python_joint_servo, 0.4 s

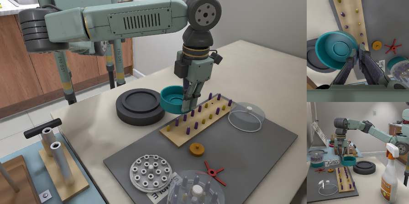R joints 30 112 -80 95 -68 97 -25, 695 184 118, 1 0 -100, 100 6 1, 4. Torso joints 617. Base. Camera 1065 -94 456, -73 34 -60, 40 92 2
arm.servo_j([0.521, 1.960, -1.398, 1.653, -1.179, 1.693, -0.437])
arm.gripper.move(0.004)
torso.move(0.617)
base.move(0.000, 0.000, 0.000)

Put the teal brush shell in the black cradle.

arm.servo_j([0.757, 1.943, -1.289, 1.979, -1.119, 1.665, -0.332])
arm.gripper.move(0.000)
